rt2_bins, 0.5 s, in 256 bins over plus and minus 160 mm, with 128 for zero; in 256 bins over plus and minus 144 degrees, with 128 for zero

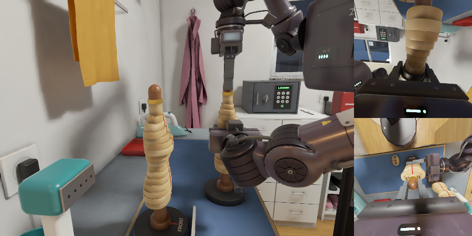R 479 -29 323, 0 0 -100, 41 91 0, 24. L 470 -38 202, -35 -94 1, 94 -35 0, 55. Base. Camera 731 435 350, -23 -95 -21, -97 24 -2

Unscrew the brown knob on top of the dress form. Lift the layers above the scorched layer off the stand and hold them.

0 128 128 128 128 128 128 164 128 128 128 128 128 128 150 128 128 128
